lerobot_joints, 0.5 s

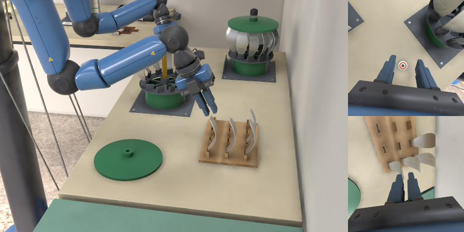R joints 3 6 111 -4 -90 98, 550 -255 166, 43 -9 -90, 88 -19 44, 13. L joints 32 5 98 31 -103 95, 461 325 102, 24 -44 -86, -87 -50 1, 46. Torso joints 803. Base. Camera 424 -1307 750, 2 87 -50, 100 -3 -1
{"right_j1.pos": 3.0, "right_j2.pos": 5.6, "right_j3.pos": 110.7, "right_j4.pos": -3.8, "right_j5.pos": -90.4, "right_j6.pos": 98.0, "right_grip.pos": 14, "left_j1.pos": 32.4, "left_j2.pos": 5.0, "left_j3.pos": 98.3, "left_j4.pos": 31.0, "left_j5.pos": -103.1, "left_j6.pos": 94.7, "left_grip.pos": 49, "t1.pos": 802.7, "forward.pos": 0.0, "left.pos": 0.0, "turn_left.pos": 0.0}

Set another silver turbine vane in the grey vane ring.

{"right_j1.pos": 2.8, "right_j2.pos": 5.6, "right_j3.pos": 110.2, "right_j4.pos": -4.1, "right_j5.pos": -89.9, "right_j6.pos": 98.5, "right_grip.pos": 14, "left_j1.pos": 32.4, "left_j2.pos": 5.0, "left_j3.pos": 98.3, "left_j4.pos": 31.0, "left_j5.pos": -103.0, "left_j6.pos": 94.7, "left_grip.pos": 49, "t1.pos": 802.7, "forward.pos": 0.0, "left.pos": 0.0, "turn_left.pos": 0.0}
